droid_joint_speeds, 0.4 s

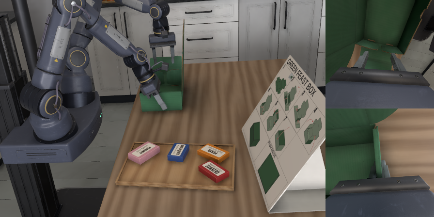R joints -58 43 -30 111 -26 22 56, 457 -1 22, 41 1 -91, 1 -100 0, 9. L joints 33 24 47 99 -39 73 -55, 446 244 118, 1 0 -100, -99 -16 -1, 64. Torso joints 413. Base. Camera 615 -1375 699, -11 89 -45, 99 8 -8

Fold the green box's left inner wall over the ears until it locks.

[0.00, 0.00, 0.00, 0.00, 0.00, -0.01, 0.00, 0.96, 0.16, -0.22, -0.11, -0.13, 0.29, 0.02, 0.62, 0.59, 0.002, 0.000, 0.000, 0.000]
